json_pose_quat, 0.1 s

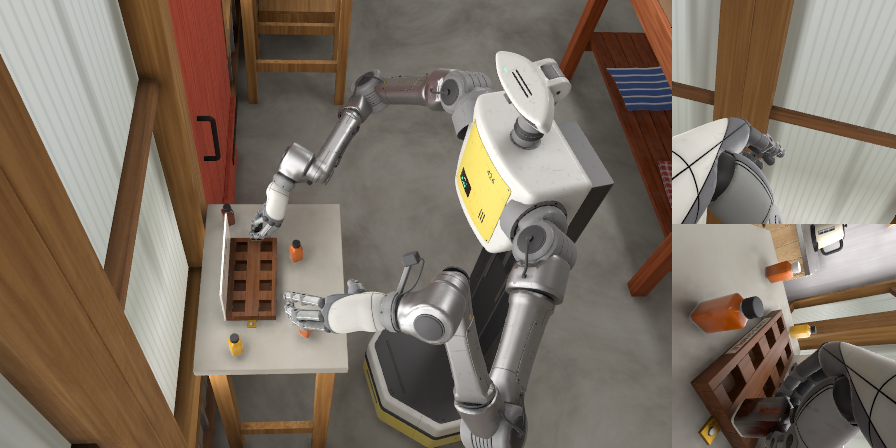R 635 -228 95, 64 -12 -76, 18 98 0, 26, tips 15 29 134, 26 71 135, 7 71 135, -11 46 60. L 586 280 610, 20 -73 -66, -98 -18 -9, 104, tips 9 10 133, 25 -112 135, 7 -113 135, -11 -113 131. Camera 755 815 1640, -18 -54 -82, -97 25 5
{"right": {"position": [0.635, -0.228, 0.095], "rotation": [0.342, 0.085, 0.935, -0.032], "gripper": 0.026, "thumb": [0.015, 0.029, 0.134], "index": [0.026, 0.071, 0.135], "middle": [0.007, 0.071, 0.135], "ring": [-0.011, 0.046, 0.060]}, "left": {"position": [0.586, 0.280, 0.610], "rotation": [0.230, 0.688, -0.596, 0.344], "gripper": 0.104, "thumb": [0.009, 0.010, 0.133], "index": [0.025, -0.112, 0.135], "middle": [0.007, -0.113, 0.135], "ring": [-0.011, -0.113, 0.131]}}

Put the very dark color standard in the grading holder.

{"right": {"position": [0.674, -0.216, 0.089], "rotation": [0.341, 0.097, 0.934, -0.037], "gripper": 0.011, "thumb": [0.017, 0.056, 0.125], "index": [0.024, 0.057, 0.131], "middle": [0.006, 0.057, 0.130], "ring": [-0.011, 0.047, 0.060]}, "left": {"rotation": [0.230, 0.687, -0.597, 0.345]}}
